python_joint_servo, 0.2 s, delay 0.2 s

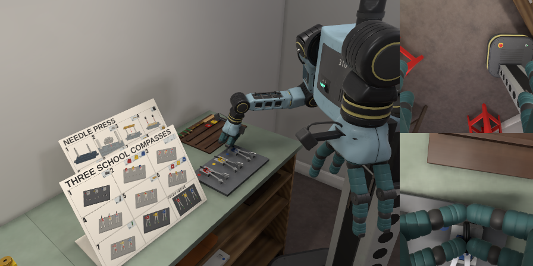R joints -25 22 10 117 14 -82 133, 338 -381 40, 20 -16 -97, -65 -76 -1, 0, tips 19 -6 109, 19 7 109, -19 8 109, -19 -8 109. L joints 20 120 -6 105 -59 97 -80, 352 448 468, 0 0 -100, 0 -100 0, 112, tips 19 66 131, 19 -66 131, -19 -66 131, -19 66 131. Torso joints 793. Base. Camera 622 794 814, -12 -85 -51, -98 17 -5
right.servo_j([-0.441, 0.385, 0.171, 2.044, 0.249, -1.432, 2.317])
right.gripper.move(0.000)
right.move_thumb(0.019, -0.006, 0.109)
right.move_index(0.019, 0.007, 0.109)
right.move_middle(-0.019, 0.008, 0.109)
right.move_ring(-0.019, -0.008, 0.109)
left.servo_j([0.346, 2.092, -0.105, 1.829, -1.022, 1.696, -1.398])
left.gripper.move(0.112)
left.move_thumb(0.019, 0.066, 0.131)
left.move_index(0.019, -0.066, 0.131)
left.move_middle(-0.019, -0.066, 0.131)
left.move_ring(-0.019, 0.066, 0.131)
torso.move(0.793)
base.move(0.000, 0.000, 0.000)

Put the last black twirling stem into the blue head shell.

right.servo_j([-0.415, 0.337, 0.160, 2.025, 0.170, -1.472, 2.457])
right.move_thumb(0.019, -0.005, 0.108)
right.move_index(0.019, 0.005, 0.107)
right.move_middle(-0.019, 0.006, 0.108)
right.move_ring(-0.019, -0.006, 0.108)
left.servo_j([0.347, 2.091, -0.106, 1.829, -1.022, 1.696, -1.398])
